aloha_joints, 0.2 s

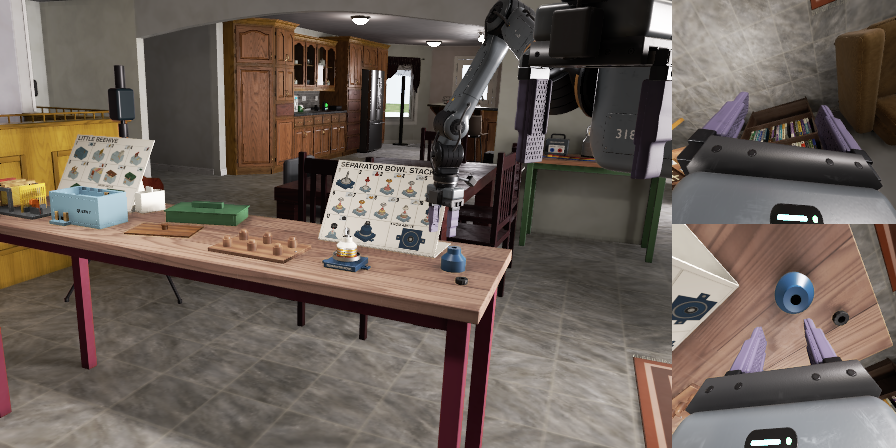R joints 46 136 -118 118 -23 5 66, -51 -600 112, 0 0 -100, 0 100 0, 54. L joints 125 0 -138 50 -81 56 128, 623 150 435, 0 0 -100, 0 100 0, 94. Torso joints 666. Base. Camera 1077 401 487, -59 -77 -24, -80 60 2
[2.189, 0.008, -2.409, 0.866, -1.417, 0.983, 2.230, 1.00, 0.796, 2.374, -2.065, 2.065, -0.409, 0.080, 1.156, 0.58, 0.666, 0.000, 0.000, 0.000]

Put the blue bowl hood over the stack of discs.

[2.188, 0.008, -2.409, 0.867, -1.417, 0.982, 2.231, 1.00, 0.769, 2.360, -2.169, 2.084, -0.295, 0.049, 1.126, 0.58, 0.666, 0.000, 0.000, 0.000]
